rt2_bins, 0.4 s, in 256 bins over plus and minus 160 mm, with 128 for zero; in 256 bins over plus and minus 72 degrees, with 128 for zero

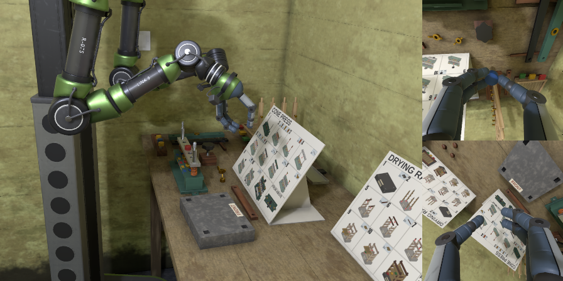R 434 -190 333, 42 4 -91, -82 43 -37, 29, tips 0 -24 146, 12 23 146, -12 23 146. L 392 309 224, 18 14 -97, -14 98 11, 14, tips 0 17 144, 12 -14 146, -12 -15 146. Base. Camera 345 -1281 700, 1 93 -36, 100 1 5

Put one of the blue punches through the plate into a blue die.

0 128 128 128 128 128 128 195 128 128 128 128 128 128 128 128 128 61 86 114 119 140 105 255 128 128 128 128 128 128 128 128 128 128 128 128
